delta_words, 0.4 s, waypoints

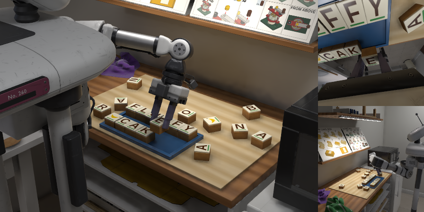R 1 678 1228, -29 90 -33, 75 0 -66, 38. Base. Camera 1624, 0 45 89, 100 0 0

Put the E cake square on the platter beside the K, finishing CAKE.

R down 25 tipaway 0 close 1 B500500500
